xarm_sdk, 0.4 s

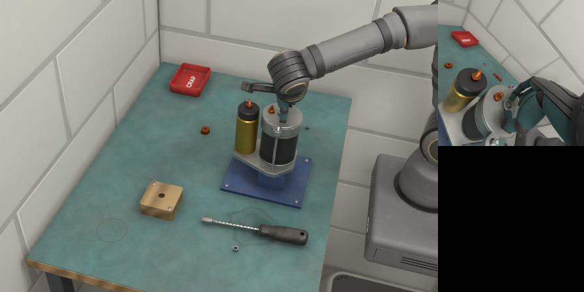R 406 38 188, 2 -5 -100, -8 -100 5, 10, tips 10 22 91, 16 51 92, 5 38 53. Base. Camera 320 977 901, 18 -73 -66, -96 -27 4
arm.set_servo_cartesian([405.6, 38.0, 187.9, 177.2, -1.2, -4.7])
arm.set_gripper_position(102)
arm.move_thumb(9.8, 22.2, 91.5)
arm.move_index(15.8, 51.1, 91.7)
arm.move_middle(5.3, 37.7, 52.9)
base.move(0.0, 0.0, 0.0)

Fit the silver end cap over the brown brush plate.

arm.set_servo_cartesian([407.7, 36.0, 206.7, 177.3, -1.2, -4.4])
arm.set_gripper_position(253)
arm.move_thumb(11.1, 12.1, 91.0)
arm.move_index(13.2, 63.4, 90.7)
arm.move_middle(5.3, 37.3, 56.9)
base.move(-0.1, 0.2, 0.0)
